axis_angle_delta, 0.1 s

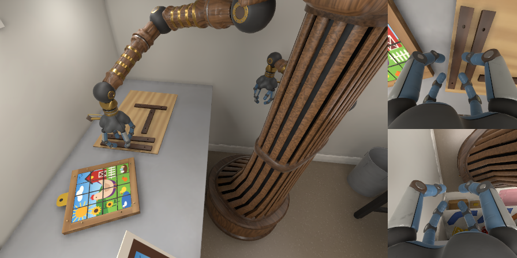R 266 -242 23, 0 0 -100, 1 100 0, 50, tips 0 -35 178, 35 0 179, 0 35 179, -35 0 179. L 365 683 69, 0 0 -100, 98 20 0, 64, tips 0 44 179, 38 0 179, 0 -39 179, -38 0 179. Base. Camera -362 755 785, 59 -41 -70, -56 -83 2

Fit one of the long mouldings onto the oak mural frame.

right position: 0.0 0.0 0.0; gripper: 4.9; thumb: 0.0 0.0 0.0; index: 0.0 0.0 0.0; middle: 0.0 0.0 0.0; ring: 0.0 0.0 0.0
left position: 1.2 -0.4 -1.3; rotation: 0.01 -0.03 -1.00 5.7; gripper: 5.8; thumb: 0.0 -0.2 -0.1; index: -0.5 0.0 -0.1; middle: 0.0 0.6 -0.1; ring: 0.4 0.0 -0.1
base: 0.0 0.0 0.0
